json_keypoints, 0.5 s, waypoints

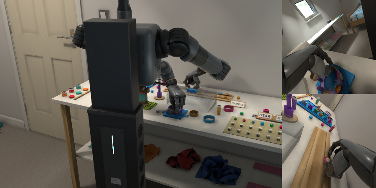R 632 -215 20, 0 1 -100, 51 86 1, 12, tips 17 26 108, 26 66 109, 6 44 75, -13 40 66. L 244 -191 39, -20 -11 -97, 67 71 -22, 0, tips 16 -36 123, 24 -56 124, 6 -45 63, -14 -43 56. Base. Camera -1179 -463 725, 88 29 -38, 30 -95 -3
{"right": {"points": [631.3, -215.4, 139.9, 623.6, -228.4, 19.8, 639.9, -200.9, 20.1], "thumb": [16.7, 26.2, 108.0], "index": [25.7, 65.9, 108.7], "middle": [5.6, 43.6, 74.8], "ring": [-13.1, 40.4, 66.1]}, "left": {"points": [267.9, -177.8, 155.7, 250.3, -183.5, 36.7, 236.9, -197.6, 41.0], "thumb": [16.5, -36.2, 123.0], "index": [24.3, -55.5, 124.3], "middle": [5.6, -45.1, 63.1], "ring": [-13.6, -42.9, 56.2]}, "base": [0.0, 0.0, 0.000]}

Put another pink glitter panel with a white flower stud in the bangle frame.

{"right": {"points": [633.5, -215.1, 134.9, 627.6, -229.0, 14.8, 640.2, -199.6, 15.0], "thumb": [16.3, 25.9, 108.0], "index": [25.7, 66.0, 108.6], "middle": [5.6, 43.7, 75.0], "ring": [-13.1, 40.5, 66.9]}, "left": {"points": [268.0, -177.7, 155.6, 250.4, -183.4, 36.6, 236.9, -197.6, 41.0], "thumb": [19.5, -44.2, 121.0], "index": [23.3, -47.3, 121.1], "middle": [5.6, -45.1, 63.0], "ring": [-13.4, -42.1, 56.9]}, "base": [0.1, 0.0, 0.000]}
